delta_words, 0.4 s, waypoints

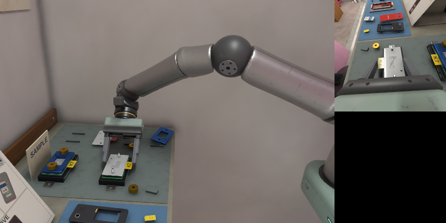R -119 435 677, -3 67 -74, -100 1 4, 73. Base. Camera 1337, 1 38 92, 100 -4 0

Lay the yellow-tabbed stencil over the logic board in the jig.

R left 1 down 5 away 1 close 10 B500500500
